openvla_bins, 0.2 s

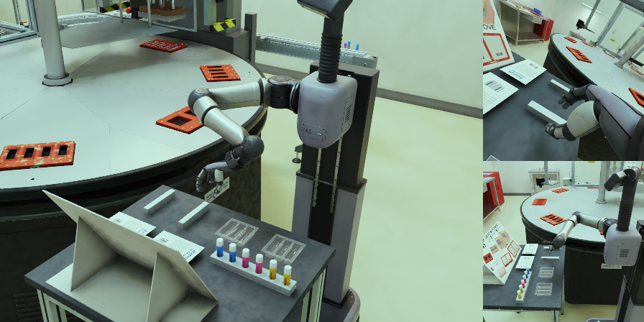R -105 93 1524, -29 94 14, -83 -33 46, 40, tips 13 13 104, 20 65 105, 5 66 105, -9 34 55. Base. Camera 1791, 3 -88 -47

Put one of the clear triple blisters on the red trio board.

160 138 115 133 127 125 127 128 128 128 128 128 128 128 128 128 128 128 128 128 128 128
